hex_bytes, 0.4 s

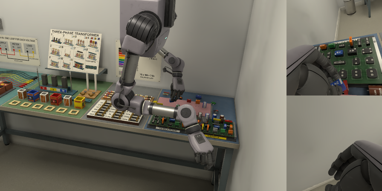R 281 733 919, 11 99 -9, 43 -13 -89, 17, tips 15 31 124, 22 63 125, 5 62 125, -11 40 66, -27 38 59. L 207 753 1584, -20 98 7, -23 -12 97, 6, tips 15 -37 124, 21 -58 125, 5 -58 125, -12 -42 56, -28 -40 51. Base. Camera 844, 1 42 91, 100 -3 0

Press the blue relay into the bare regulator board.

800800800800800800D3C8008008008008008008008008008008008008008008007A57377128898264ADFFF800800800800800800800800800800800800800800800800800800
